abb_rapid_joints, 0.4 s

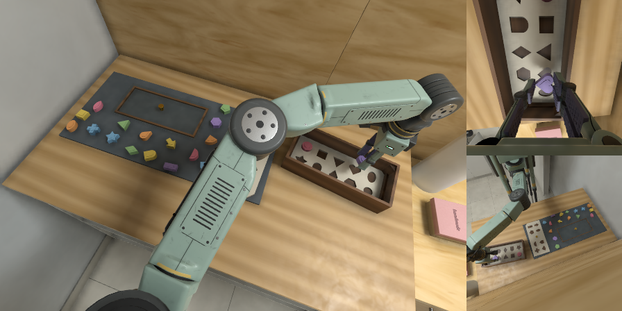R joints 3 107 99 61 70 90 -143, 764 -356 85, 0 0 -100, 99 -16 0, 32. Torso joints 617. Base. Camera 321 -78 660, 48 12 -87, 33 -94 5
MoveAbsJ [2.7,107.2,99.4,61.3,70.2,90.3,-143.5], vmax, fine, tool0;
g_MoveTo 32.2;
Set_torso [617.0];
Set_base [0.0,0.0,0.0];

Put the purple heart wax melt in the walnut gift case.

MoveAbsJ [2.3,105.0,100.7,62.8,71.5,87.5,-144.2], vmax, fine, tool0;
g_MoveTo 0.6;
